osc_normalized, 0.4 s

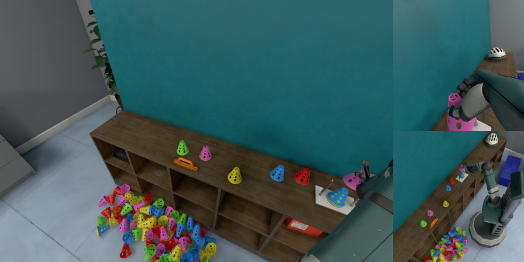R 497 -488 229, 81 -12 -58, -15 -99 0, 29, tips 16 25 124, 21 67 125, 4 71 125. Base. Camera 25 177 834, 76 4 -65, 5 -100 0

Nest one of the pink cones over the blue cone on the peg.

[-0.002, 0.019, -0.424, -0.028, 0.029, 0.024, 0.71, 0.000, 0.000, 0.000, 0.000, 0.000, 0.000, 0.000, 0.000, 0.000, 0.000, 0.000, 0.000]
